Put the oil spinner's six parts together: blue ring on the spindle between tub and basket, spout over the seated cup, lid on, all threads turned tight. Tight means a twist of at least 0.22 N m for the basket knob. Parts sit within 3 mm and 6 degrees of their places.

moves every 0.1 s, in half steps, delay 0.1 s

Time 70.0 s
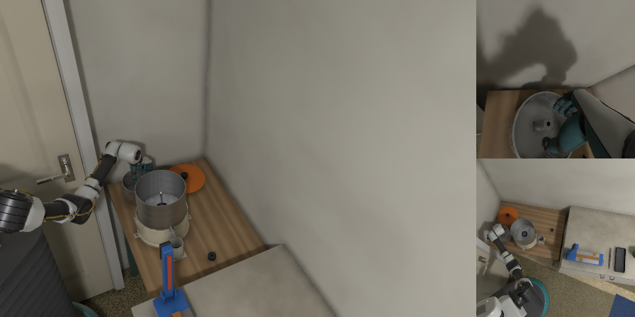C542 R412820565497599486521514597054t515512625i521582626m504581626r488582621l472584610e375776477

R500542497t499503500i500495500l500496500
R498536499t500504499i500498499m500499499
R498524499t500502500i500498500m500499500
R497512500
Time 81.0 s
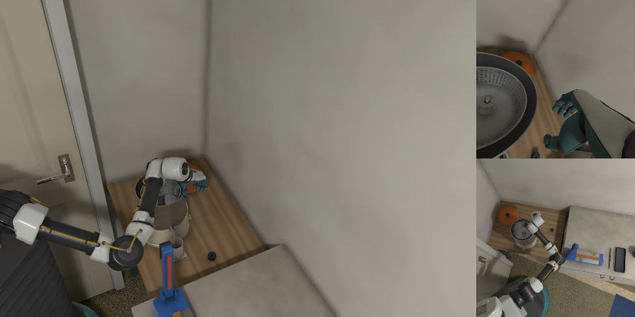C542 R478780506505599491548506588048t515515624i521579626m504578625r488579622l472581609e433754419

R549588460500512506500
R546592458500512506500
R543592455503514505500
R539590454505514504500
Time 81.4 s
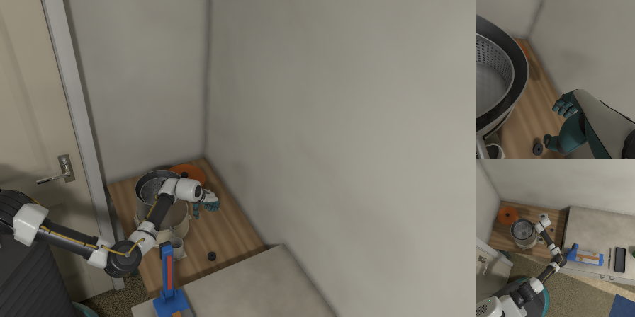C542 R489799498499600491555508583048t515515624i521579626m504578625r488579622l472581609e432755415

R536592452506514502500
R530592452508512499500
R524594453508512496500
R518586457507510495500
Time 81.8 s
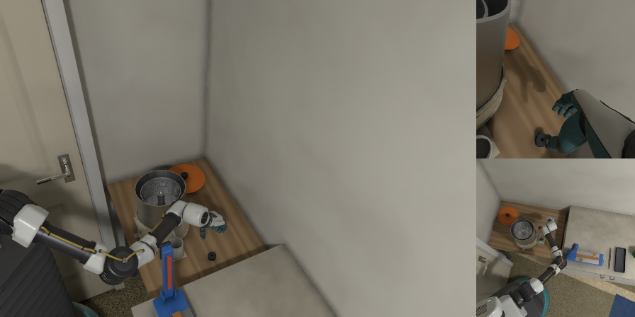C542 R496816490497600495562506578048t515515624i521579626m504578625r488579622l472581609e430759412

R511572465505510494500
R505552473
R500532482501504496500
R499512492
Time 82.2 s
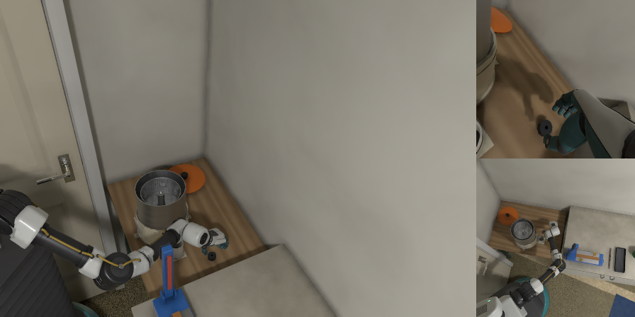C542 R499833482500600500567501574048t515515624i521579626m504578625r488579622l472581609e426765411

hold
hold
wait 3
R496496502
hold
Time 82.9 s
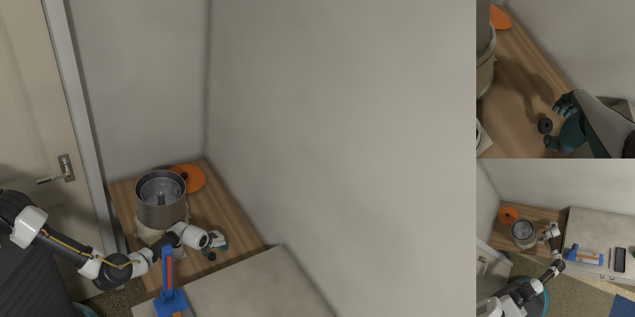C542 R499834481501600500568500574048t515515624i521579626m504578625r488579622l472581609e425766411

hold
hold
R497502500
R498512499
R498522499502500501500
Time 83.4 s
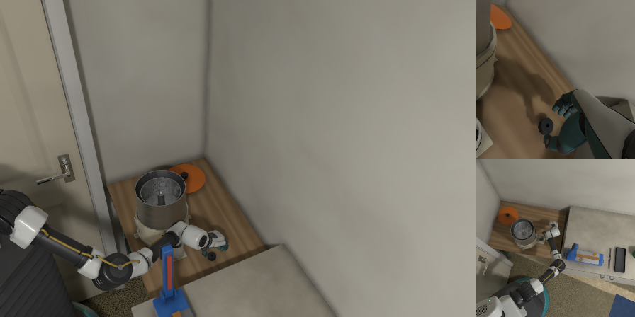C542 R499835481500600500568500574048t515515624i521579626m504578625r488579622l472581609e425766411

R498528499
R499530502
R499526502
R497518500
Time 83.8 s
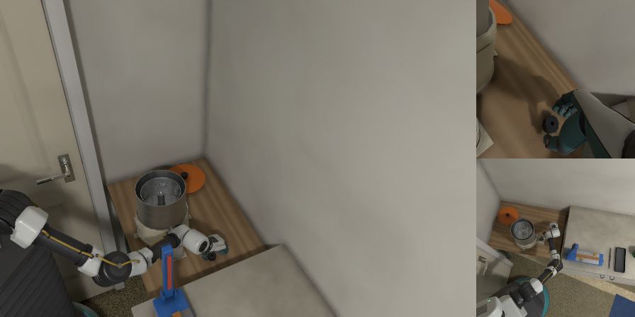C542 R500841481500600500568500574048t515515624i521579626m504578625r488579622l472581609e423769415

R496508499
hold
hold
hold
Rt500513500i500487499m500489500r500488500l501487500
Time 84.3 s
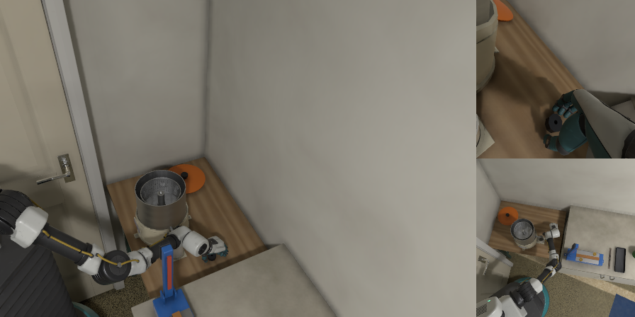C542 R500844481500600500568500574048t515515624i521579626m504578625r488579622l472581609e422770417

hold
Rt500512500i500488500m500488500r500488500l500489500
Rt500501499i500499500m500501500r500496500l500498500
Rt501507498i500498499m500501499
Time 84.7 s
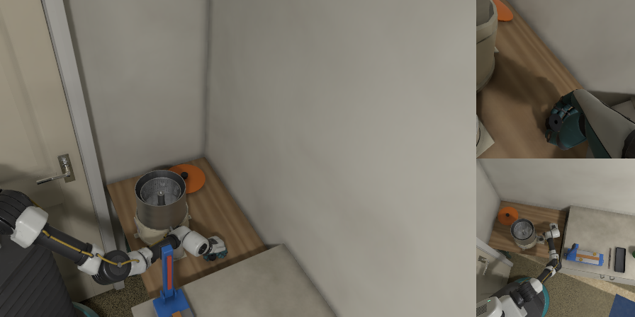C542 R500843481500600500568500574029t515524625i521568626m504568626r488566622l472567609e422770417

Rt501513496i499496498m500500499
R497492500i499494498m500498499
R497482500t501511498i499492499m501495499r500498500l500498500
R497464503i500491498
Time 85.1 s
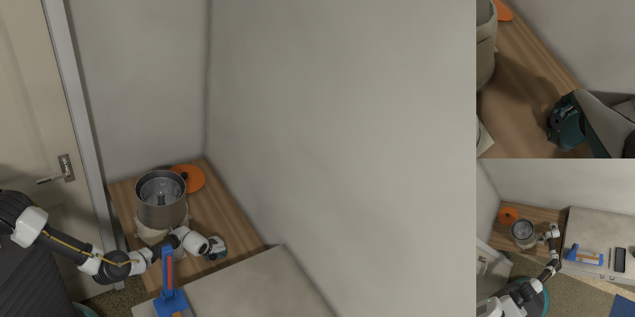C542 R500843481500600500568500574028t515527623i521569625m504571625r488565622l473568609e422770417

R496446507500498500500m500494499l500498500
R496426517500494500500t501512497
R495412527499492502500
R492398540499488502500
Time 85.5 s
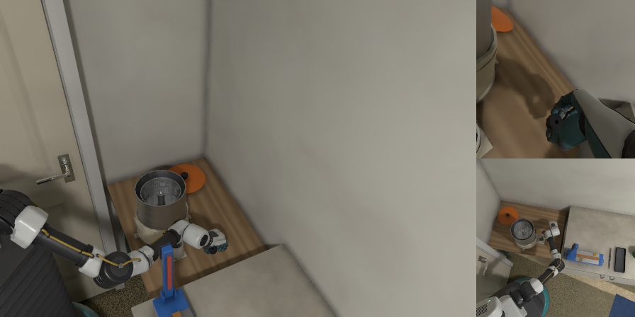C542 R500832484500600500566500575027t515526624i521567625m504569625r488564622l472566609e425766413

R484394550499486502500
R476394553500486500500
R468396554500484500500
R463398550500484500500
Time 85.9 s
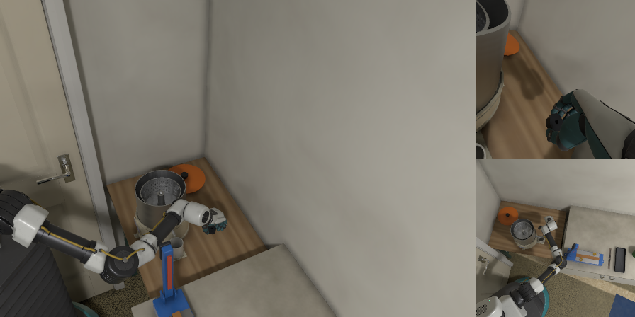C542 R496811494500600500558501581027t515526624i521567625m503569625r488564622l472566609e430758412

R457398548500484500500
R454396542500484500500
R449396538499484502500
R443400536499484502500
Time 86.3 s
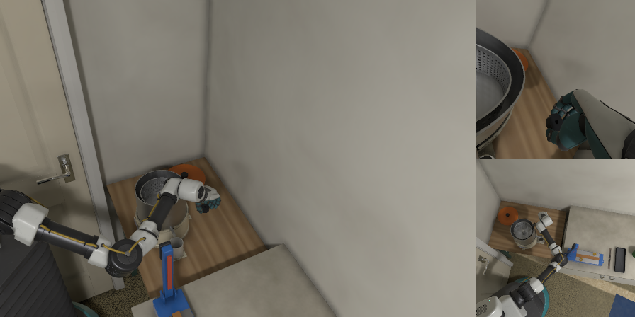C542 R488791503500600499549501587027t515526624i521567625m503569625r488564622l472566609e434752414

R436408535502484501500
R425424533502482501500
R412444533500480500500
R400470531500476500500
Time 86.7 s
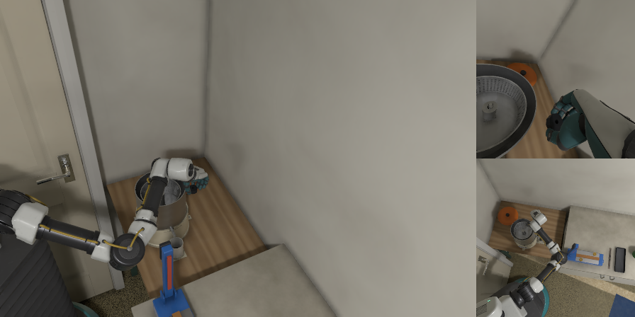C542 R475774510499600499538501593027t515526624i521567625m503569625r488564622l472566609e436748417

R393492530502474501500
R396514527502474501500
R405530522500478500500
R425538515500482500500
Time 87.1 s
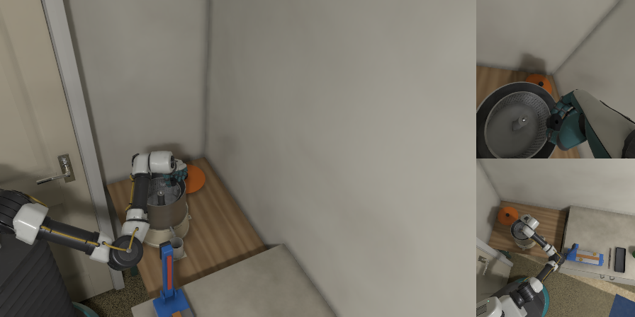C542 R454774516500600500521500598027t515526624i521567625m503569625r488564622l472566609e433754420

R447540510502488501500
R468536507502492501500
R485528503
R494516500
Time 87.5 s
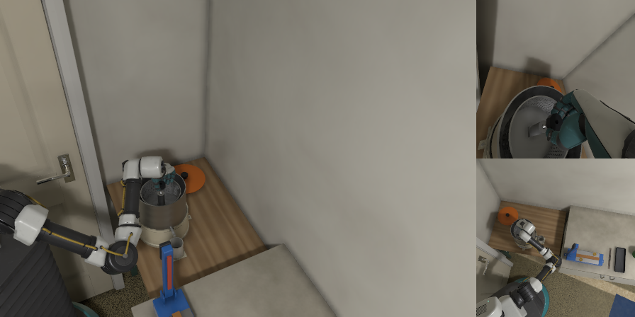C542 R444782518500600500513500599027t515526624i521567625m503569625r488564622l472566609e427764422

hold
hold
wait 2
R497500500500500497500
R497502500
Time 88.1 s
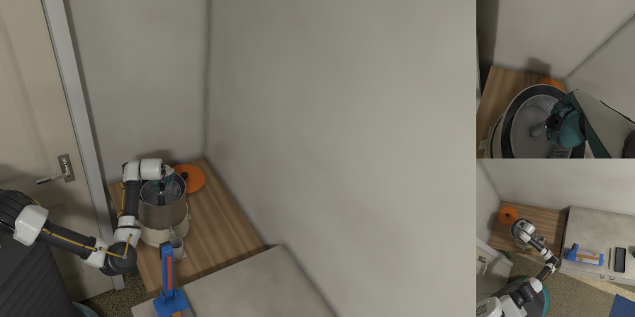C542 R444784518499600500513500599027t515526624i521567625m503569625r488564622l472566609e426765421

R496506499
R496508499
R497510500
R497508500
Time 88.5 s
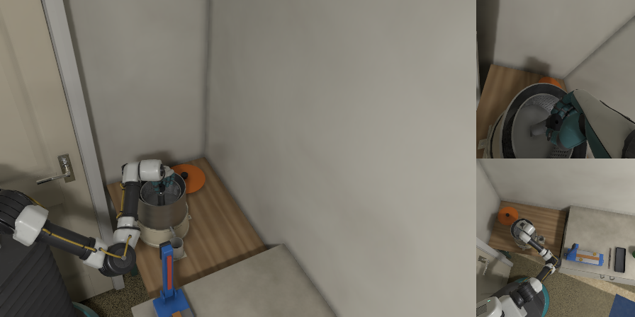C542 R444786518500600500513500599027t515526624i521567625m503569625r488564622l472566609e425766421

R497508500
R497508500
R497508500
R497506500
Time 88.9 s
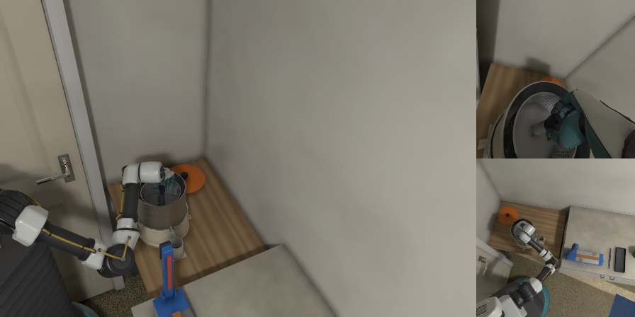C542 R444788518500600500513500599027t515526624i521567625m503569625r488564622l472566609e424767421

R498506499
R500506500500510500500
R499498502500500500500
hold
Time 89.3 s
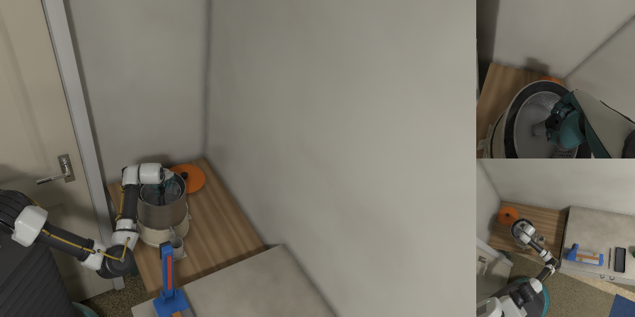C542 R444789518501600501515499599027t515526624i521567625m504569625r488564622l472566609e424768421

R499498502
hold
hold
hold
R499498502500516500500
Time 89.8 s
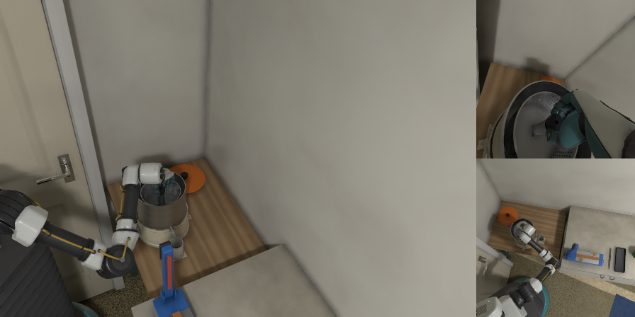C542 R444789518501600501513499599027t515526624i521567625m503569625r488564622l472566609e424768421

R499498502500532500500
R497498503500540500500
R497498503500540500500i499494499m501495498
R497498503500540500500
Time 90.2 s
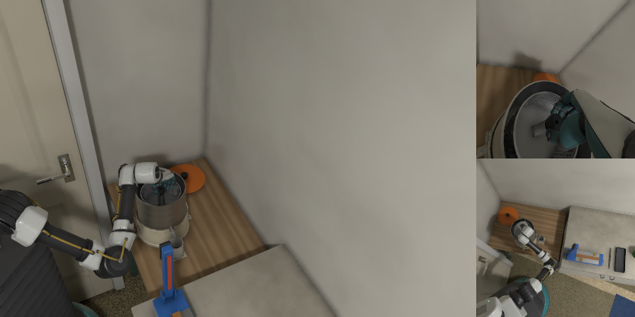C542 R444789518501600501530499595027t515526624i521567625m504569625r488564622l472566609e420772423

R500498503498540499500
R500498503498540499500
R499498502498538499500
R499498502500524500500
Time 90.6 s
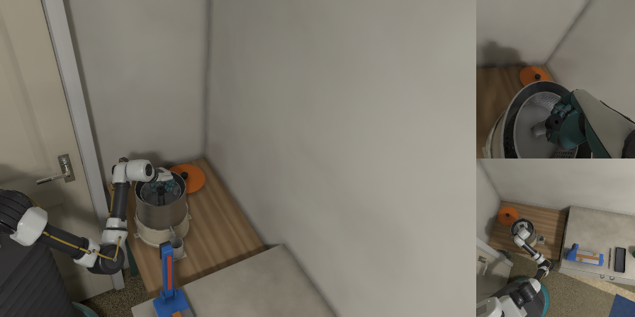C542 R444789519501600500553499585027t515526624i521567625m504569625r488564622l472566609e412780431

R499498502500510500500
hold
hold
Rt502509498i500496499m500496499
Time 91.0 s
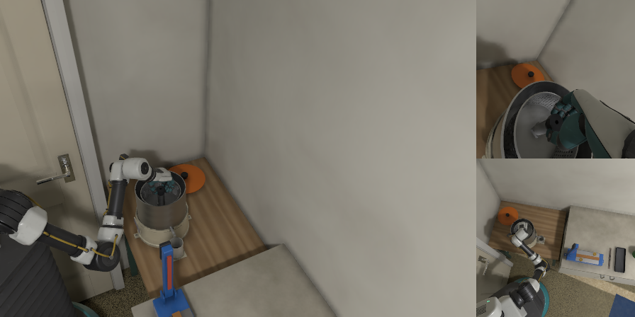C542 R444789519500600500565499576027t514526624i521567625m504569625r488564622l472566609e408782435

Rt501503500i500499500m500499500
Rt500499500i500501500m500501500r500501500l500501500
Rt500497500i500503500m500503500r500504500l500504500
Rt500496500i500505500m500505500r500506500l500506500
Rt500493500i500508500m500507500r500511500l500511500
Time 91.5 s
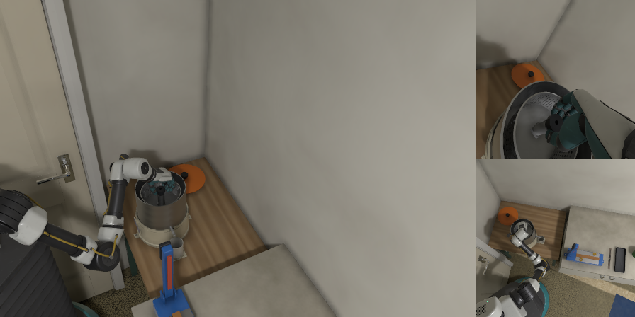C542 R444789519501600500565500576032t514523624i521569625m504571625r488566622l472569609e408782435

Rt500495500m500504500r500510500l500509500
Rm500502500
Rt501499500
hold
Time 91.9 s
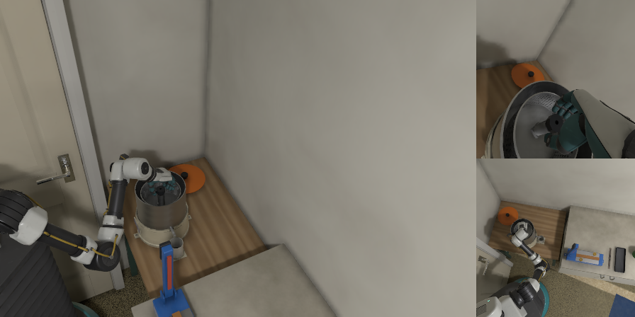C542 R444789519501600500565500576044t514517624i521576625m504576625r488577622l472578609e408782435

R501496496
R519492477
R534488466
R531488495500498500500
R511492536
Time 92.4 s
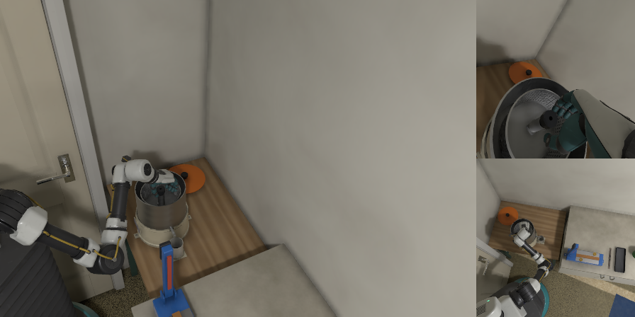C542 R448788515501600500565500576044t515517624i521576625m504576625r488577622l472579609e415778428

R477496564500496500500
R449498567
R433496545501496498500t506507500
R433496517501496498500t508514500
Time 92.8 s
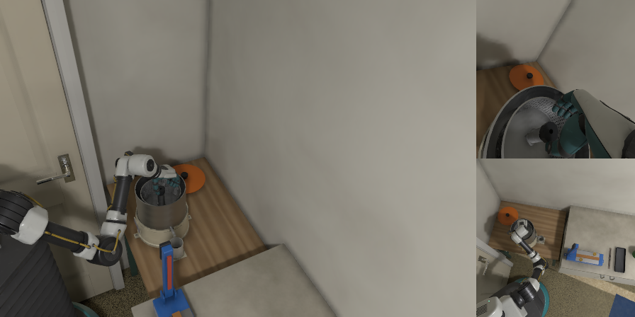C542 R446787524500600500563500578056t509506624i521576625m504576625r488577622l472579609e407781442

R455498475t503506500
R484500445500496500500t500501500
R521496432
R546496437500496500500t499499500
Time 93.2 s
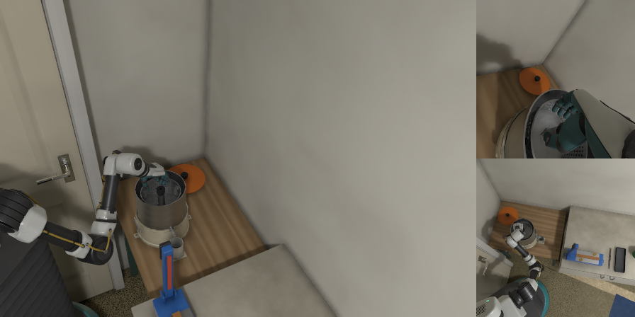C542 R437787522501600500561499579043t516519624i521576625m504576625r488577622l472579609e402785440

R561498460r499494499
R559498487499498502500m499492499
R539496522499498502500i498493500r500499500
R510496550500496500500m500499500
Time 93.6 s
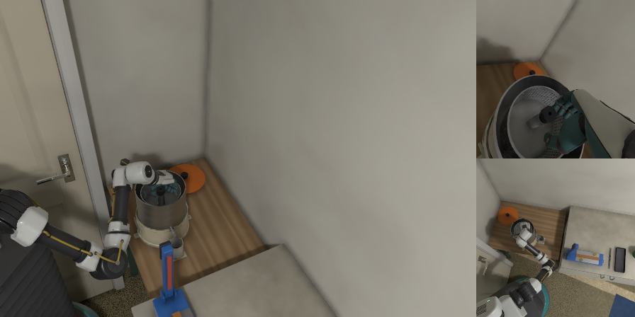C542 R448788514501600500558499581045t515518624i522578625m504577625r487576621l472579609e418774423

R471498565i500499500
R445498561501496498500i500501500m500501500
R429496540501496498500
R434496512501496498500t509513501
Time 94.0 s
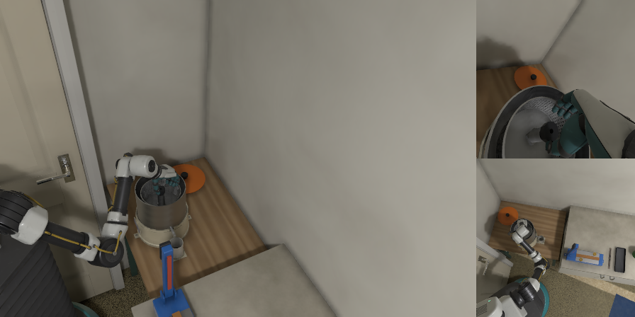C542 R447787522501600500557500582052t507508624i521575625m504576625r488576622l472579609e408781439

R460498474t503506500
R488498446500498500500t500501500
R526498433500496500500
R550498441
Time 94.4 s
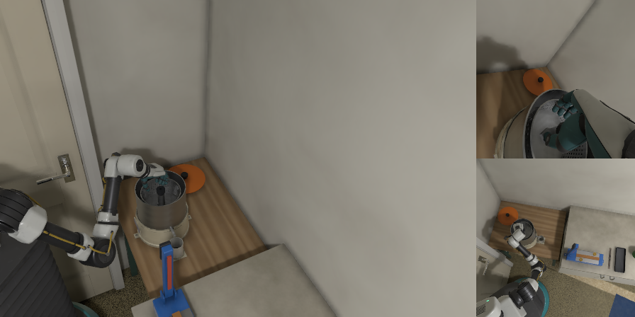C542 R437788521501600500555499584043t516519624i521576626m504577625r488576622l472579609e405784437

R562498464499496502500
R560498491m500492499
R536496525499498502500i499492499
R506496555500498500500i500497500m500499500
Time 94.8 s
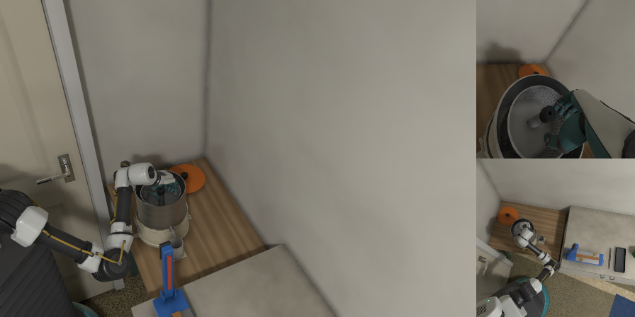C542 R448788514501600500551499586045t515518624i521578626m504577625r488577622l472579609e421771420

R467498564500496500500
R441498557i500501500m500501500
R427496533501496498500t507506500
R433496508501496498500t509513500
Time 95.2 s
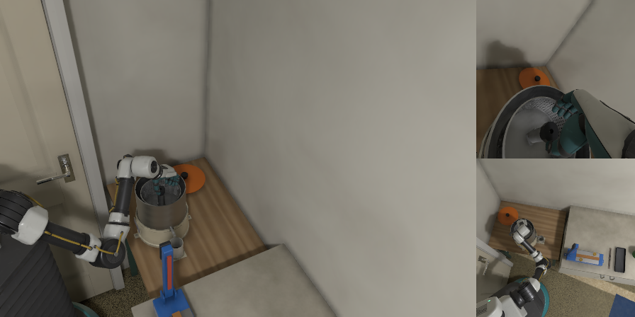C542 R445788524500600500550500587054t508507624i521576626m504576625r488577622l472579609e410780438

R461498469t503506500
R494498445500498500500t500501500
R532498435500496500500t499499500
R555498444500496500500
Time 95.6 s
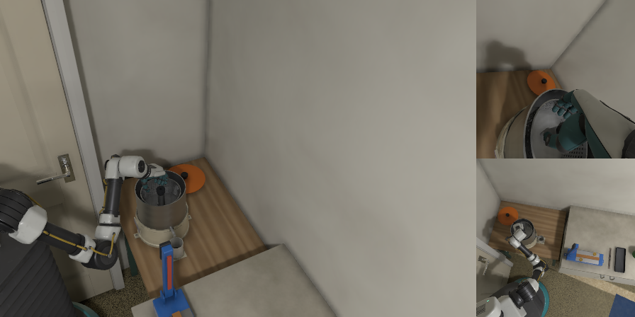C542 R437788521501600500548499588043t516519624i521576625m504577625r488577622l472579609e408782433

R566498469499496502500
R559498495m499492499
R534498528500498500500i499493500
R502496554m500499500
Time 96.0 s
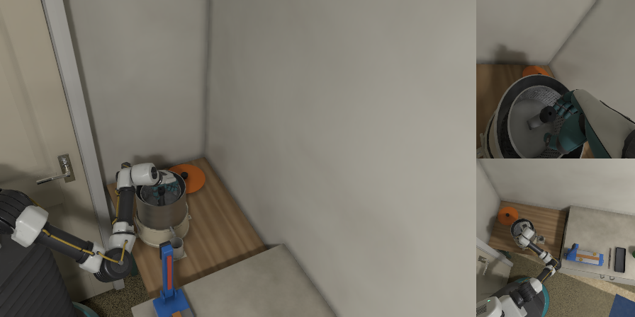C542 R449788514501600500545500589045t515518624i521578625m504577625r488577622l472579609e423769419

R463496563500496500500i500499500
R436496553500496500500
R426496529501496498500i500501500
R433496501501496498500t508513500
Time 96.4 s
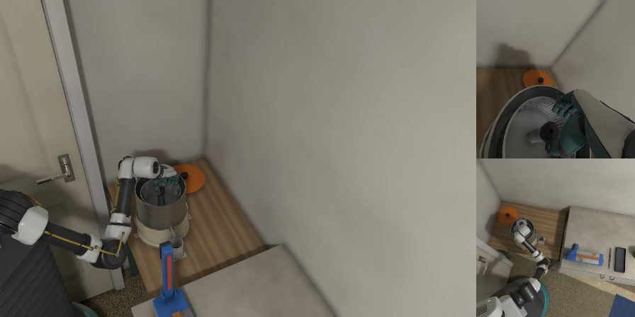C542 R445788524500600500543500590054t509507624i521576625m504576625r488577622l472579609e412778436

R463498466t502505500
R498500443500496500500t500501500
R536498439t499499500
R558498450500496500500
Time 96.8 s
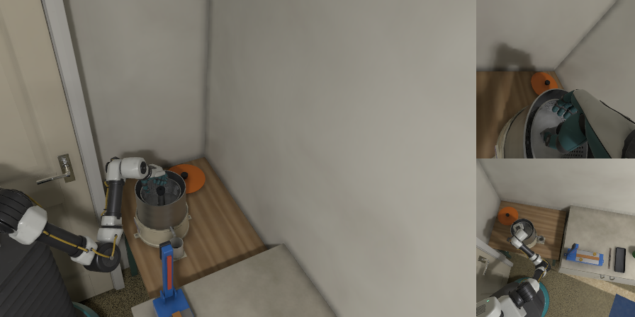C542 R437788520501600500540499592043t516518624i521576625m504576625r488577622l472579609e411780430

R566498475499498502500
R560498501499498502500m499492499
R534496531500498500500i499492499
R499496554500496500500
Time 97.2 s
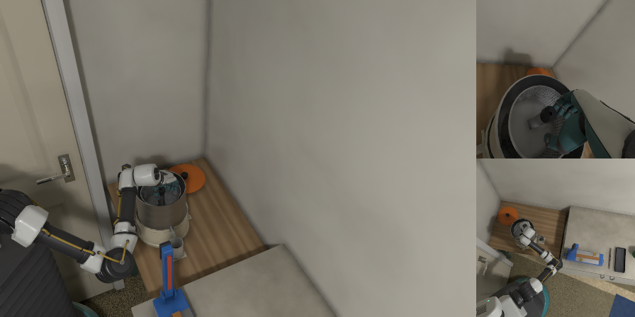C542 R449788515501600500538500593045t515518624i521579626m504576625r488577622l472579609e425767417

R458498559500496500500i500499500m500501500
R433496548i500501500m500501500
R424496522501496498500t507506501
R436496498t509513501
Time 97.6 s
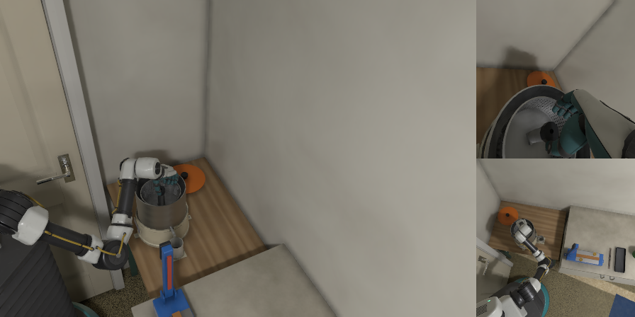C542 R444788524501600500535500594054t508507624i521576625m504576625r488577622l472579609e414777434

R496500471500498500500t503506500
R549498458t500501500
R553496466
R523496485
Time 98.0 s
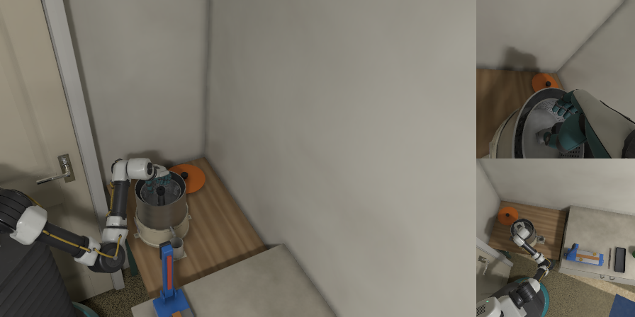C542 R441788521501600500534499594043t516519625i521576625m504577625r488577622l472579609e416776428

Rt499499500
hold
hold
hold
